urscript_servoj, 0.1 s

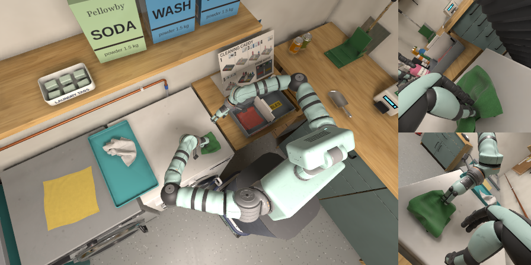R joints 86 44 -85 93 119 -46 -15, 476 -3 136, 1 3 -100, 11 99 3, 50, tips 13 8 105, 17 71 106, 3 71 105. L joints 62 60 -75 101 123 -54 -42, 419 141 48, 0 -2 -100, 8 100 -2, 0, tips 12 -31 106, 18 -43 106, 3 -41 106. Torso joints 300. Base. Camera 132 453 1234, 29 -26 -92, -59 -80 4
servoj([1.4996, 0.7750, -1.4872, 1.6249, 2.0711, -0.8026, -0.2649]) # right
rq_move(96) # right
set_thumb([0.013, 0.008, 0.105]) # right
set_index([0.017, 0.071, 0.106]) # right
set_middle([0.003, 0.071, 0.105]) # right
servoj([1.0825, 1.0544, -1.3163, 1.7713, 2.1401, -0.9352, -0.7403]) # left
rq_move(255) # left
set_thumb([0.012, -0.031, 0.106]) # left
set_index([0.018, -0.043, 0.106]) # left
set_middle([0.003, -0.041, 0.106]) # left
set_torso([0.300])
set_base([0.000, 0.000, 0.0000])

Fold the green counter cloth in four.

servoj([1.4930, 0.8132, -1.4664, 1.6304, 2.1104, -0.8362, -0.2944]) # right
set_index([0.018, 0.070, 0.106]) # right
servoj([1.1402, 1.0829, -1.3045, 1.8237, 2.1668, -0.9686, -0.6679]) # left
set_thumb([0.013, -0.046, 0.101]) # left
set_index([0.017, -0.035, 0.103]) # left
set_middle([0.004, -0.036, 0.104]) # left
set_base([0.000, 0.000, -0.0001])
